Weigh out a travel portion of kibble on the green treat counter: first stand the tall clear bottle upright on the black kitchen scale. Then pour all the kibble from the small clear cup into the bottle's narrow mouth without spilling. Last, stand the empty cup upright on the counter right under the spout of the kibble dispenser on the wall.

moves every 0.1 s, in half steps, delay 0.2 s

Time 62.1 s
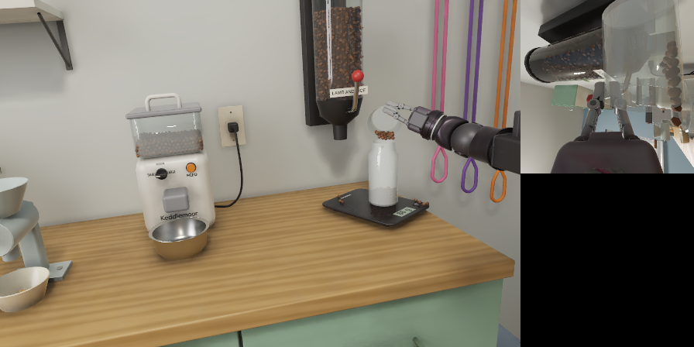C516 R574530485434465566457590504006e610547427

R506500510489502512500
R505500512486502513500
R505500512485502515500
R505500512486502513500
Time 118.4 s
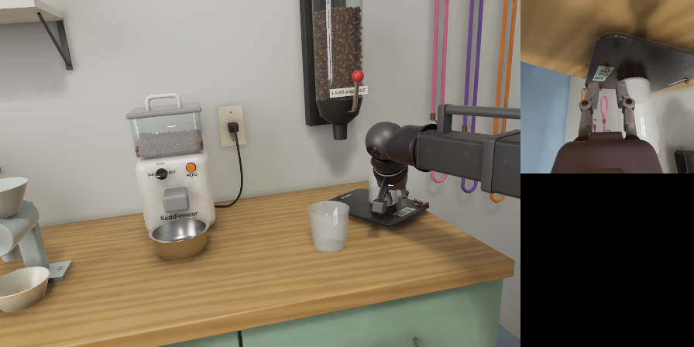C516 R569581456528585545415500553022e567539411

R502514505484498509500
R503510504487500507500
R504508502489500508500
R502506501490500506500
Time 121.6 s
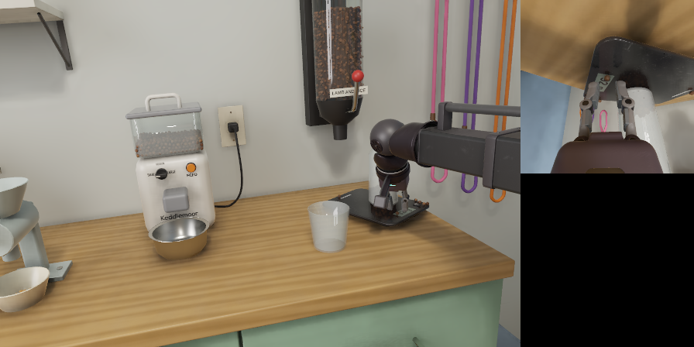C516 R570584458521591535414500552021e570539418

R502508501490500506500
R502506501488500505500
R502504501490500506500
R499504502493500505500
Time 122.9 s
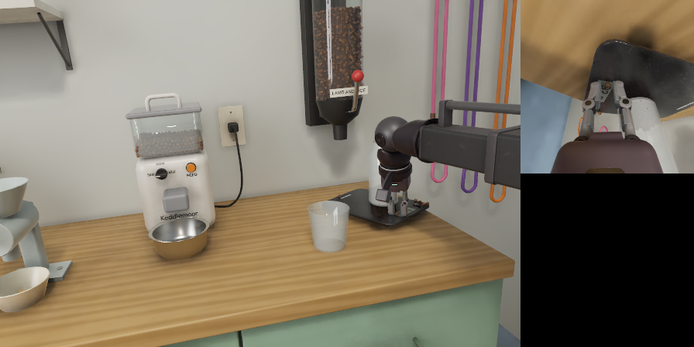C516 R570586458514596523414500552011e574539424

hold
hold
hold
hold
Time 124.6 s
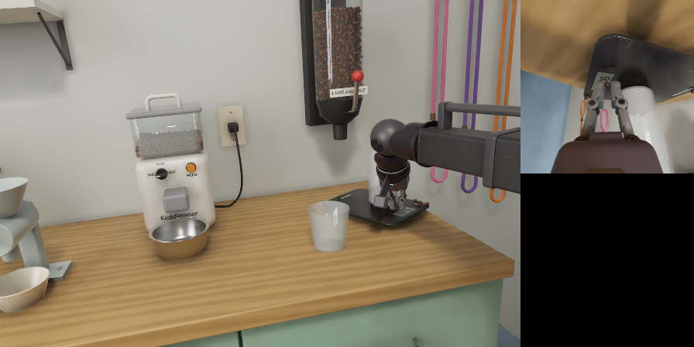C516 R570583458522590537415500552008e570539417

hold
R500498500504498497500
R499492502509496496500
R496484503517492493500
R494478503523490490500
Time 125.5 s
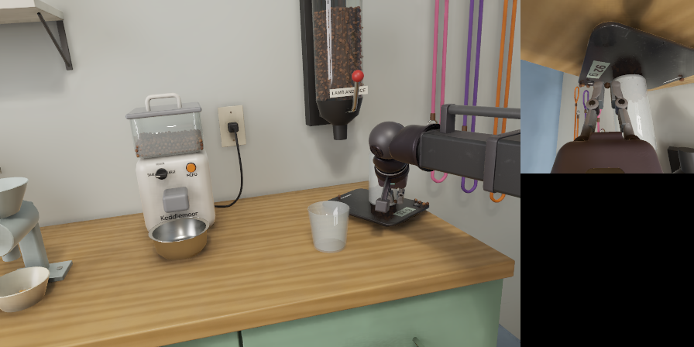C516 R569579459526580553411498546008e568540410

R491458513530488486500
R489456512530488486500
R485456510530486486500
R485456508529486488500
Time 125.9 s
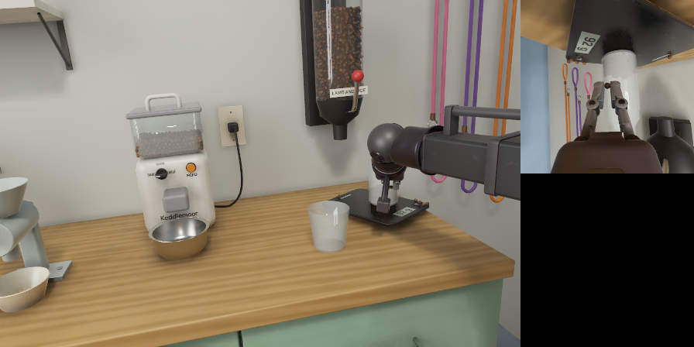C516 R567571461527565571407498537008e566539404

R490452511531490489500
R496448516533494488500
R502446522533498488500
R507444526534500491500
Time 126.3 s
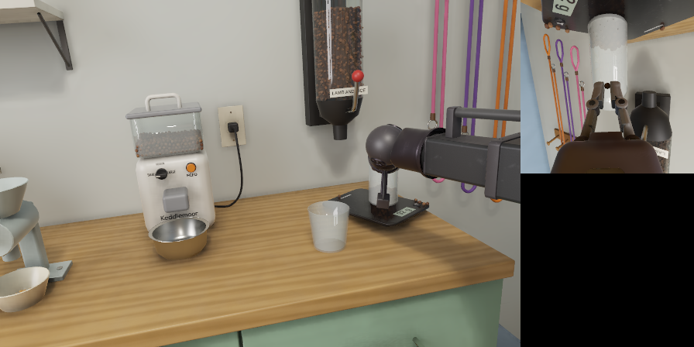C516 R564560464525542587404500528008e565539399

R513448536531500492500
R515454544528500494500
R515470549518502496500
R513484548510502498500
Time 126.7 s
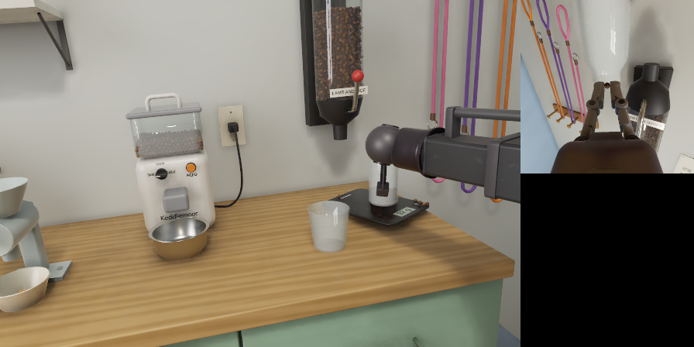C516 R565550469527522594404501527008e565539401

R511492535505500498500
R508496520
R504498509
R501500503500500500513
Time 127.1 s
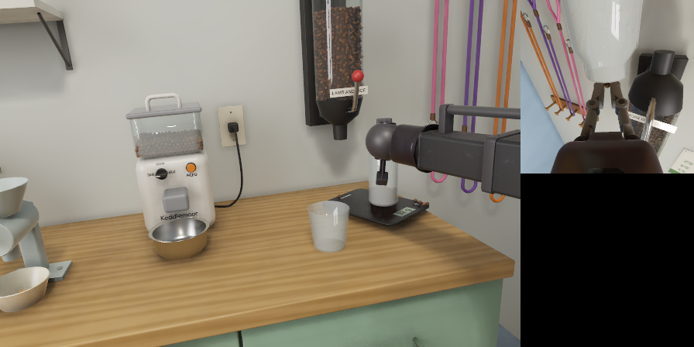C516 R568545479527513595404500528008e567539410

hold
hold
hold
hold
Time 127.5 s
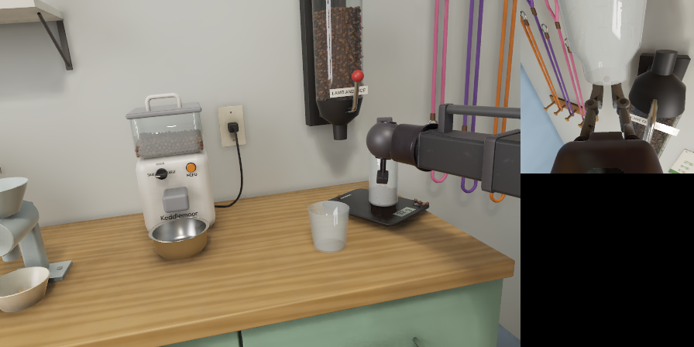C516 R568545479527513595404500528020e567539410

hold
hold
hold
hold
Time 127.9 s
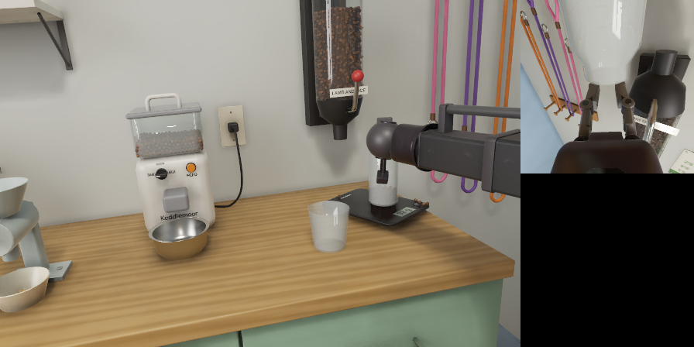C516 R568545479527513595404500528021e567539410

hold
R496498486503500499500
R492498469
R488510446495500502500
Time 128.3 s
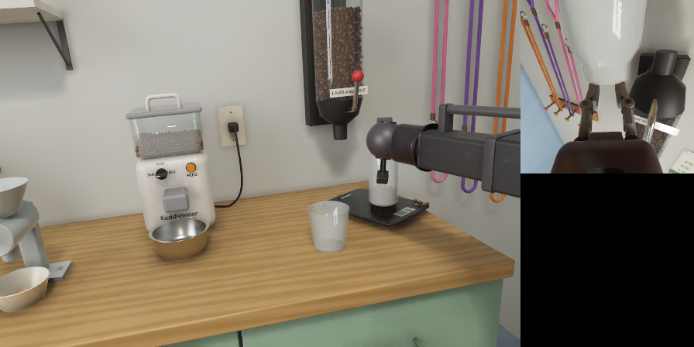C516 R568545479527513595404500528021e567539409

R486526436484500505500
R488546446473500508500
R491558466466500509500
R486562484462502512500
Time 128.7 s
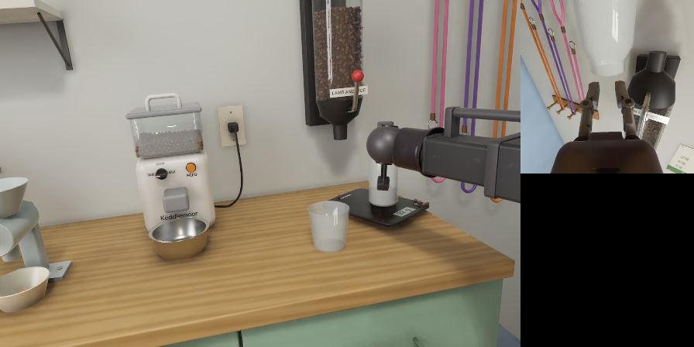C516 R566548469527517595404500528021e566540401

R474560498464504513500
R455550526469508511500
R440536554477512508500
R433522575486516506500
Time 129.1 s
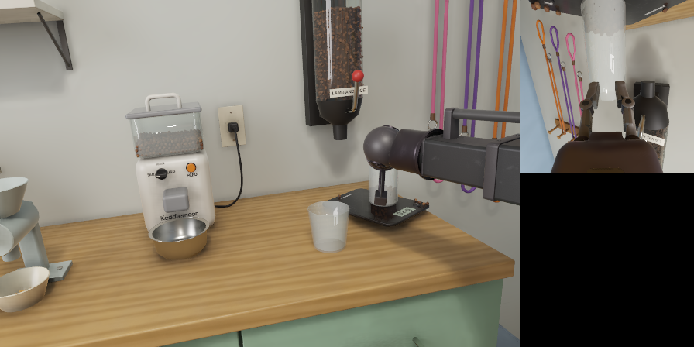C516 R562560465526542587404499529021e563540400

R438510583495520506500
R448504586499524506500
R462506581496526507500
R484516560493528510500
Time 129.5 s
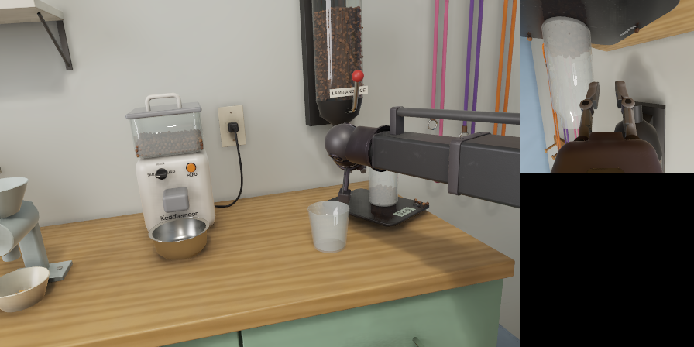C516 R549565479533553578408498540021e547540419

R504524536487532511500
R513528514484532514500
R512528502481530515500
R505526498482530513500
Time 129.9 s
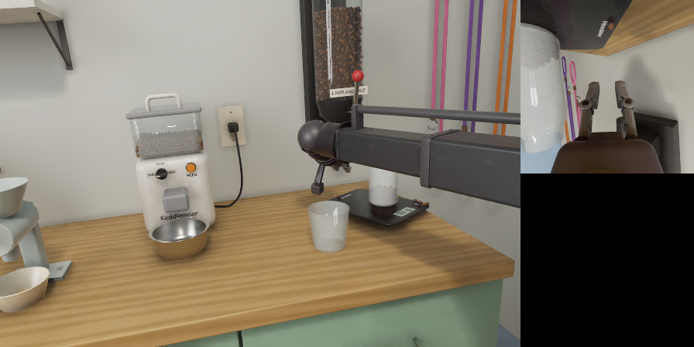C516 R545569492545559567419495559021e537540438

R492524503483532511500
R480524508483532511500
R474524511482530513500
R479526509482522517500
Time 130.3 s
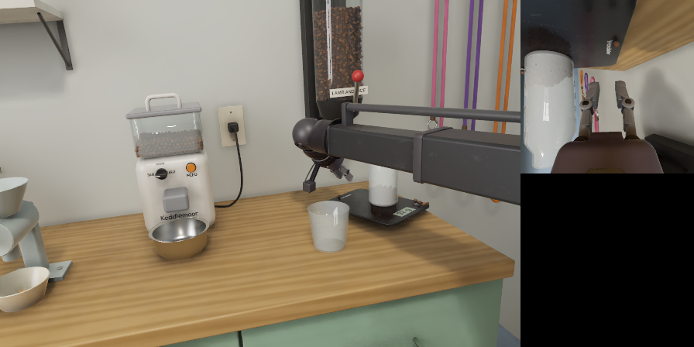C516 R545575493552573544438497578021e532539451

R489528508482512522500
R500526504485504524500
R505522503488500523500
R508518502490498519500
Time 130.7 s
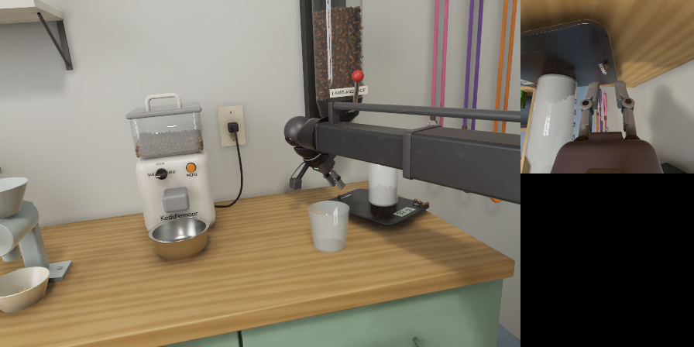C516 R542580495548583528449500586021e531539459

R508514502489498517500
R504512502490498515500
R504510502493500514500
R504508502494500511500
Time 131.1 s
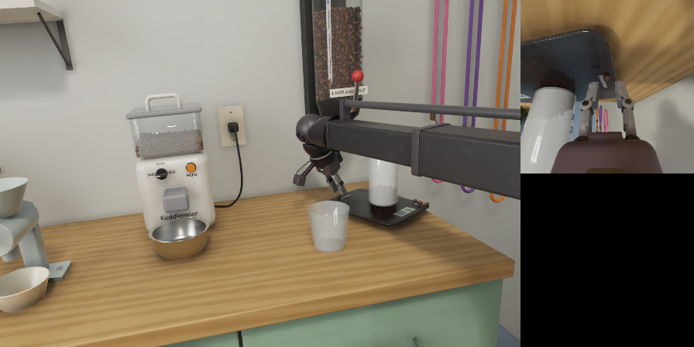C516 R543584495535591521449500586021e538539462

R502506501495500509500
R499504502496500507500
hold
hold
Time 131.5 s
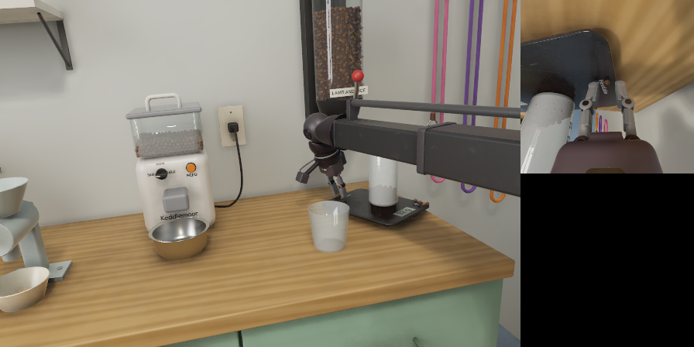C516 R543586495527595517449499586021e542539465

hold
hold
R501502498497498501500
R501502498496496503500
R500502500496496503500
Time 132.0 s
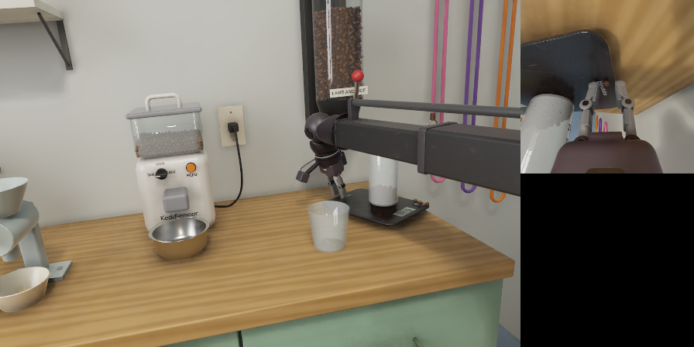C516 R543586496525595516448499586021e543539465

R500500500
hold
R500498500500500500488
hold
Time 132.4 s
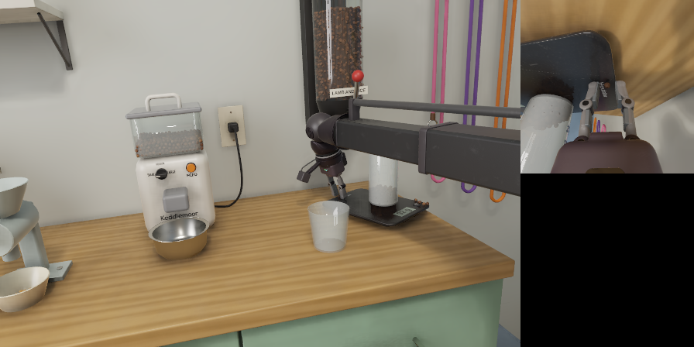C516 R543586495524596514447501585021e543539466

hold
hold
hold
hold
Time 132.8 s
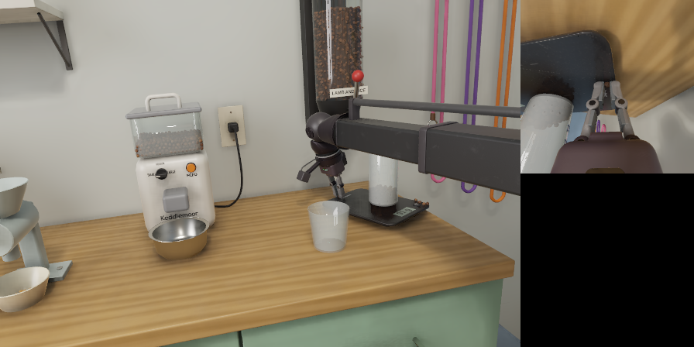C516 R543586495524596514447501585008e543539466

hold
hold
hold
hold
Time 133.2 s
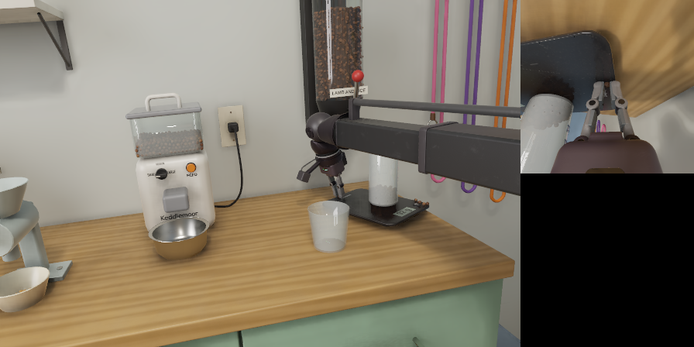C516 R543586495524596514447501585008e543539466

R500498500502500496500
R500496500505500494500
R500494500506500492500
R501494498506500489500
R500492500506500489500
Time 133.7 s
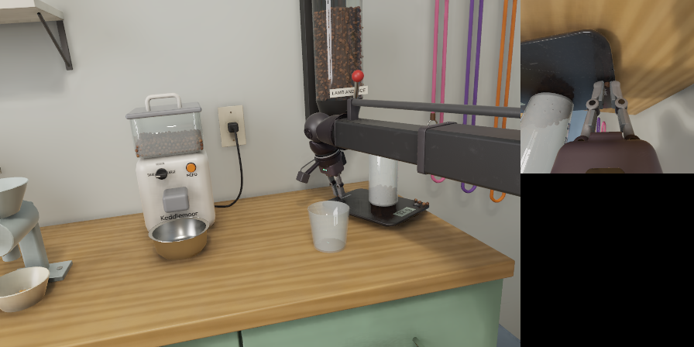C516 R543586495527595517447500585008e542539465

R500492500507500490500
R500490500507500490500
R500492500506500489500
R500496500504500493500
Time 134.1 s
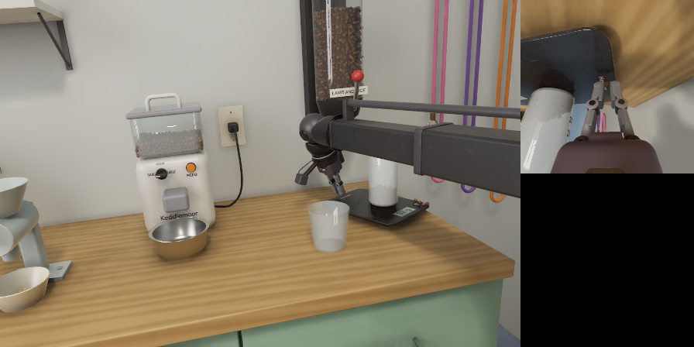C516 R543584495534591522447500585008e539539462

R500498500
hold
hold
hold
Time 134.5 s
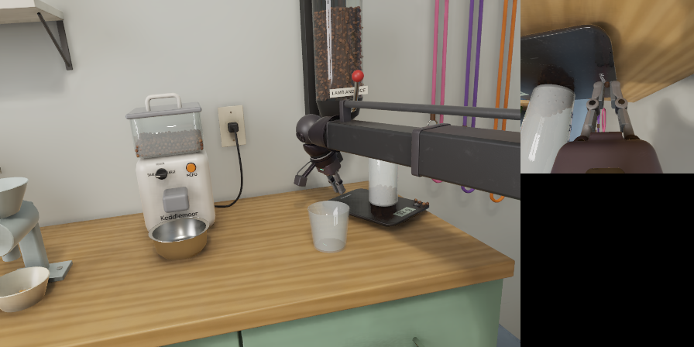C516 R543583495537590523447500585008e537539462

hold
R503498495504496497500
R507494490507492495500
R513488480511486492500
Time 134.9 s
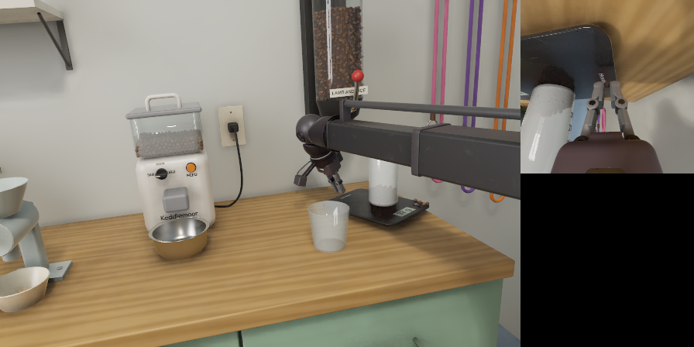C516 R543583495537590523446500584008e537539462

R516482474515480490500
R516478470518474487500
R516476470521474486500
R515474472521474486500
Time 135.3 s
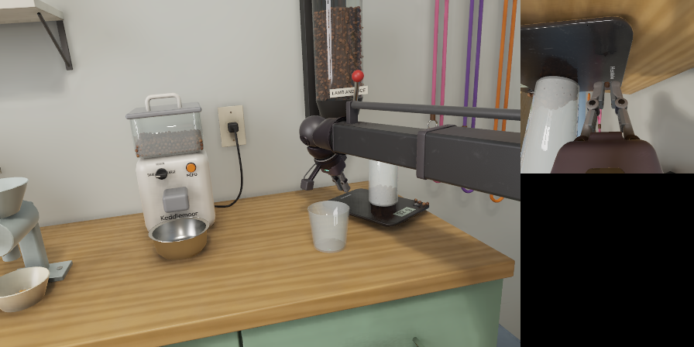C516 R546580491540584536436497577008e539539453

R514472473522474484500
R511470474522476484500
R512468473522476484500
R517468464519474485500
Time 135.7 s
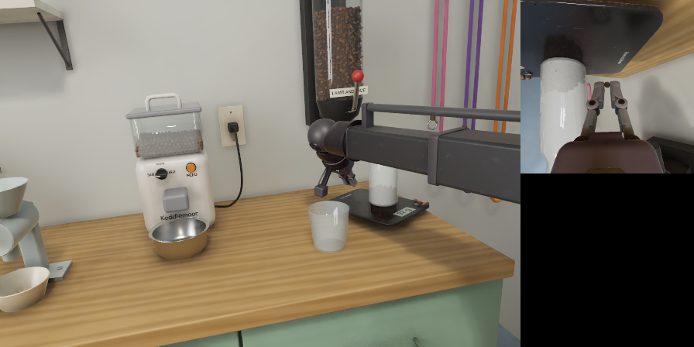C516 R549575485539573556422494563008e543539437

R525470452517472484500
R534476439514472487500
R543482432510474489500
R547480437512476490500
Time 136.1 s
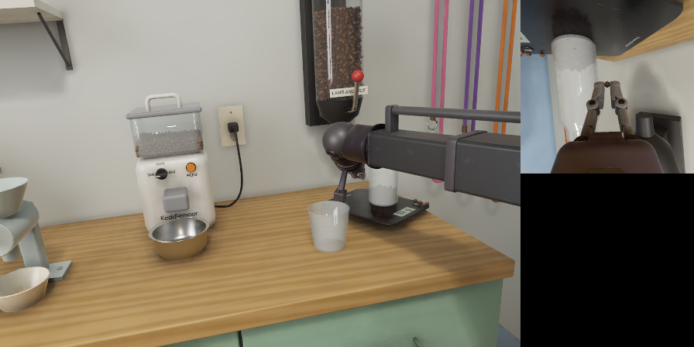C516 R553568476534560573411496545008e549539421

R547470450517478489500
R537458477526486489500
R524450501531494489500
R510446519533498488500
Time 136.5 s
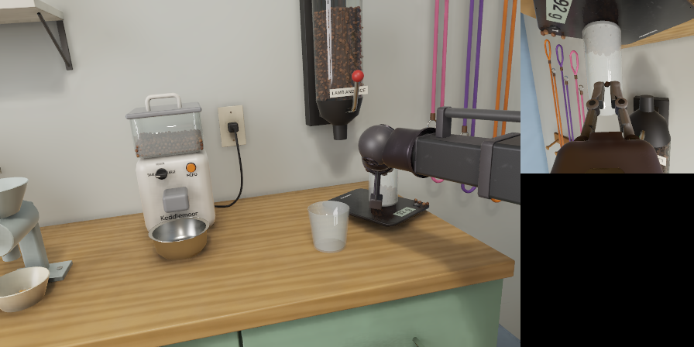C516 R563562463525546585404500528008e565539400

R506442528535500489500
R505444537533502493500
R508452545529502493500
R510468550519500494500
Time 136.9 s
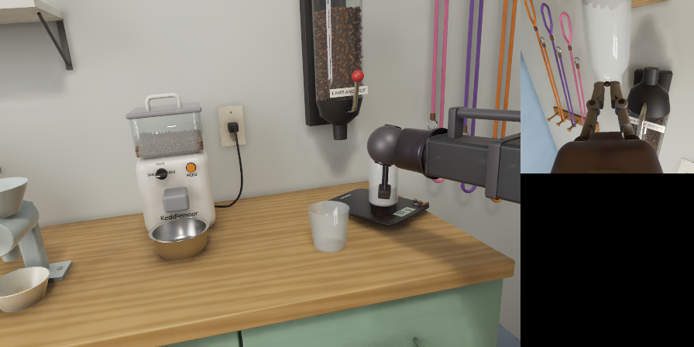C516 R566550468527522594404500528008e566539401

R512482549511500497500
R510490537
R506494523504500502500
R503498511502500501500
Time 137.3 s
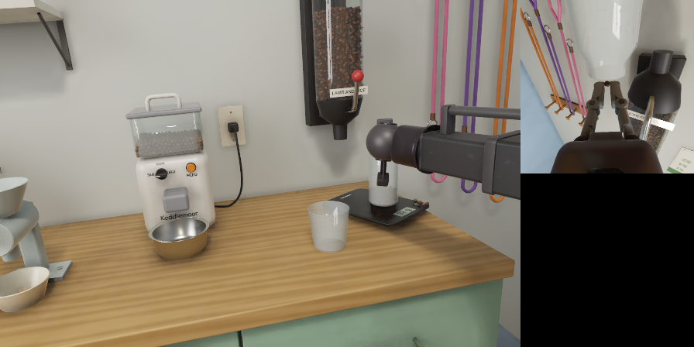C516 R568546477528513595404501528008e567539407

R503500504500500500511
R500500500
hold
hold
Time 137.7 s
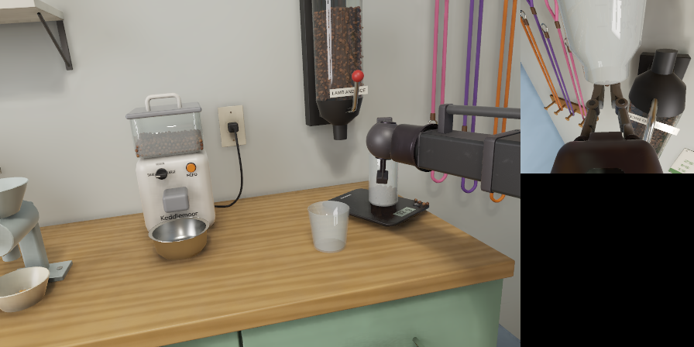C516 R568545479527512595404500528015e567539410

hold
hold
hold
hold
